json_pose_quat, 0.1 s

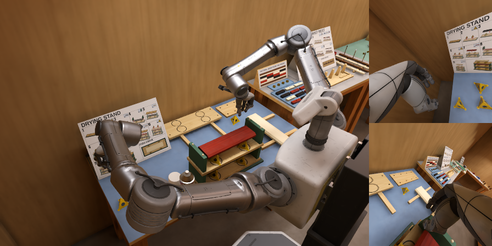R 476 -207 264, 0 -1 -100, 11 -99 1, 30, tips 15 27 134, 26 74 136, 7 74 135, -11 43 71. L 598 471 282, 0 -1 -100, -88 -48 0, 39, tips 14 -23 134, 26 -78 135, 7 -79 135, -10 -43 71. Base. Camera -141 785 1085, 57 -54 -62, -70 -72 -1
{"right": {"position": [0.476, -0.207, 0.264], "rotation": [0.004, 0.999, 0.053, -0.001], "gripper": 0.030, "thumb": [0.015, 0.027, 0.134], "index": [0.026, 0.074, 0.136], "middle": [0.007, 0.074, 0.135], "ring": [-0.011, 0.043, 0.071]}, "left": {"position": [0.598, 0.471, 0.282], "rotation": [0.003, 0.861, -0.509, 0.001], "gripper": 0.039, "thumb": [0.014, -0.023, 0.134], "index": [0.026, -0.078, 0.135], "middle": [0.007, -0.079, 0.135], "ring": [-0.010, -0.043, 0.071]}, "base": [0.000, 0.000, 0.000]}

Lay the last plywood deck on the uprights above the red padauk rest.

{"right": {"position": [0.536, -0.198, 0.230], "rotation": [0.005, 0.985, 0.174, 0.007], "gripper": 0.031, "index": [0.026, 0.073, 0.136]}, "left": {"middle": [0.007, -0.078, 0.135]}}
